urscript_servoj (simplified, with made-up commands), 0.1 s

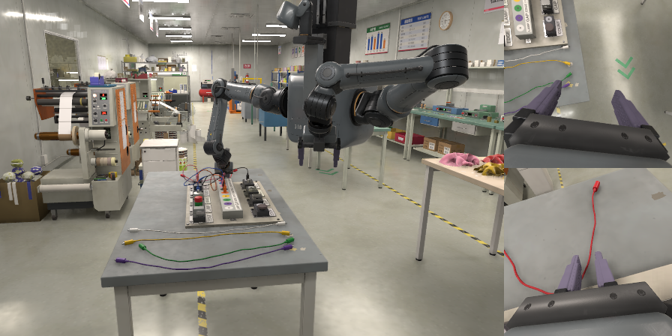R joints 14 101 -86 111 -61 -37 66, -40 -669 855, -51 -53 -68, -72 69 0, 28. L joints 129 52 -116 127 -69 50 -156, 307 183 1141, -41 -28 -87, -57 82 0, 94. Torso joints 447. Base. Camera 1272 854 1408, -69 -69 -24, -71 71 1
right: servoj([0.2378, 1.7661, -1.5014, 1.9441, -1.0566, -0.6436, 1.1452])
right: rq_move(180)
left: servoj([2.2479, 0.9148, -2.0250, 2.2190, -1.1970, 0.8709, -2.7308])
left: rq_move(0)
set_torso([0.447])
set_base([0.000, 0.000, 0.0000])

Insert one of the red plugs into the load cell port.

right: servoj([0.2437, 1.8292, -1.4847, 2.0000, -1.0857, -0.6340, 1.1516])
left: servoj([2.2487, 0.9151, -2.0254, 2.2184, -1.1982, 0.8715, -2.7322])
